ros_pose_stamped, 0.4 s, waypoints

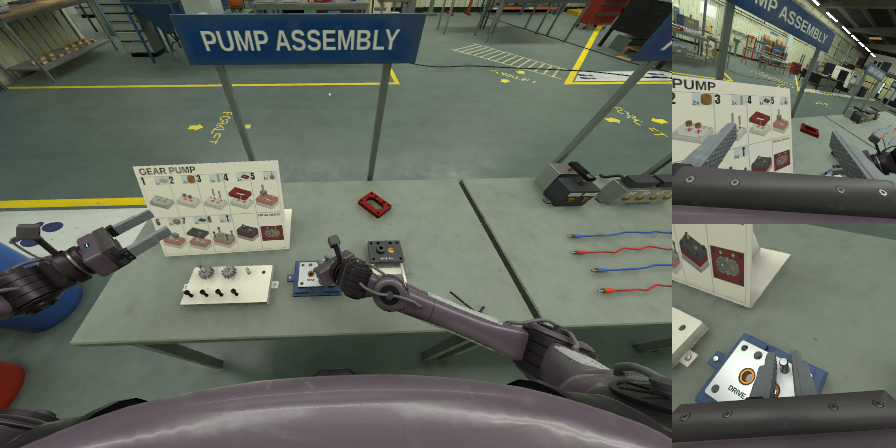R 473 23 61, 63 38 -67, 52 -85 0, 17. L 457 393 282, 75 -66 -7, -63 -74 24, 110. Base. Camera 129 -1 674, 62 -3 -78, -4 -100 0
right_pose: {position: {x: 0.4729, y: 0.0228, z: 0.0613}, orientation: {x: -0.881, y: -0.248, z: -0.389, w: 0.107}}
right_gripper: {position: 0.0167}
left_pose: {position: {x: 0.4574, y: 0.3928, z: 0.2817}, orientation: {x: 0.711, y: -0.173, z: 0.605, w: 0.314}}
left_gripper: {position: 0.1100}
base: {forward: 0.0000, left: 0.0000, turn_left: 0.000}

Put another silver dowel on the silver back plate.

right_pose: {position: {x: 0.4730, y: 0.0241, z: 0.0725}, orientation: {x: -0.881, y: -0.248, z: -0.388, w: 0.107}}
left_pose: {position: {x: 0.4575, y: 0.3927, z: 0.2814}, orientation: {x: 0.710, y: -0.173, z: 0.606, w: 0.314}}
base: {forward: -0.0001, left: 0.0000, turn_left: 0.000}
